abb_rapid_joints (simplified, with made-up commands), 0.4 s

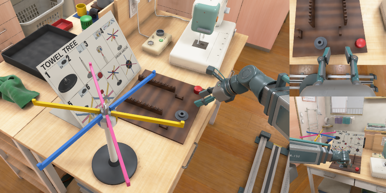R joints 50 72 15 15 40 -52 109, 495 -352 68, 64 2 -77, 3 -100 0, 44. Torso joints 706. Camera 360 331 808, 33 -58 -74, -87 -50 0
MoveAbsJ [49.9,71.8,15.2,15.4,39.5,-51.9,108.6], v10, fine, tool0;
g_MoveTo 43.9;
Set_torso [706.1];

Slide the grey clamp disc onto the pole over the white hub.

MoveAbsJ [48.5,71.9,15.7,15.9,39.8,-53.4,107.5], v20, fine, tool0;
